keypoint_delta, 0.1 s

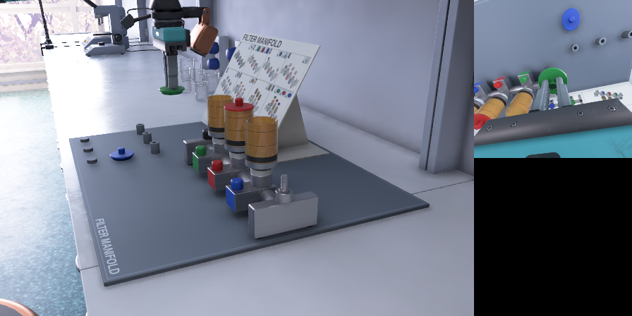R -151 191 1016, -1 100 1, -39 -1 92, 15. Base. Camera 391, -1 35 94, 100 2 0

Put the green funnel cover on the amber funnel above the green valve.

R560477460499500504504501493 B500500500
